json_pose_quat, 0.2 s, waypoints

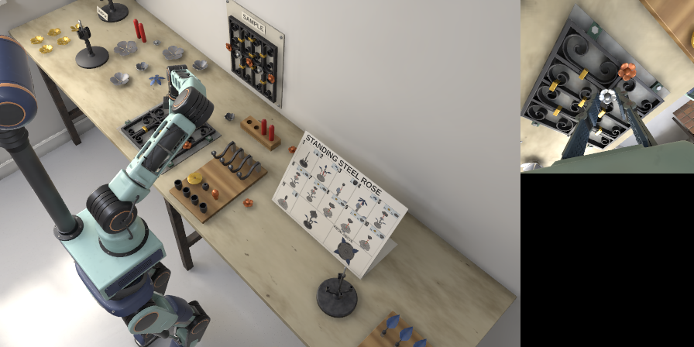R 456 327 62, -12 9 -99, -60 -80 0, 35. Base. Camera -169 -832 1468, 41 45 -80, 73 -68 0
{"arm": {"position": [0.456, 0.327, 0.062], "rotation": [0.022, -0.946, 0.316, 0.071], "gripper": 0.035}, "base": [0.000, 0.000, 0.000]}

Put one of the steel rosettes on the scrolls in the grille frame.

{"arm": {"position": [0.455, 0.328, 0.057], "gripper": 0.001}}
